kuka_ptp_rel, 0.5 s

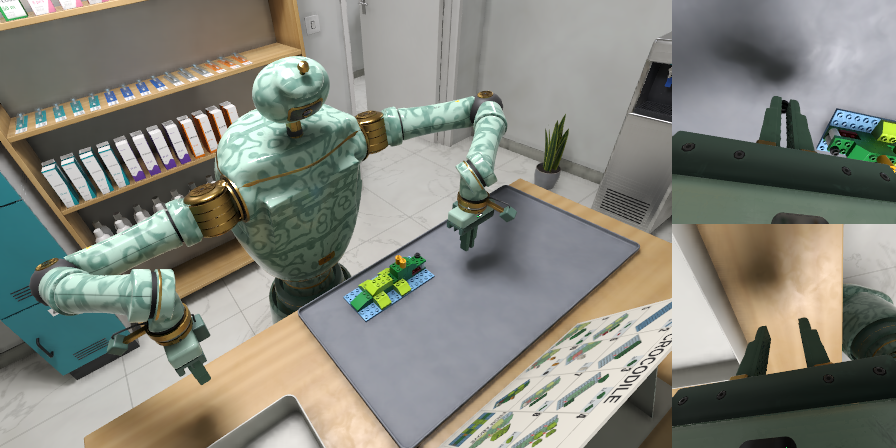R joints 115 96 -86 129 -127 128 -98, 359 -423 938, 0 0 -100, -100 7 0, 35. L joints 114 56 -101 121 -119 103 28, 459 241 874, 0 0 -100, -8 -100 0, 8. Torso joints 201. Base. Camera 855 -390 1542, -66 42 -62, 61 78 -13

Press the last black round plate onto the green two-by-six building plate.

R: PTP_REL {A1 0.03, A2 -0.06, A3 0.05, A4 0.08, A5 -0.02, A6 0.10, A7 0.08}
L: PTP_REL {A1 -1.08, A2 -12.08, A3 5.99, A4 7.26, A5 1.15, A6 2.72, A7 18.35}
L: GRIP(0.2)
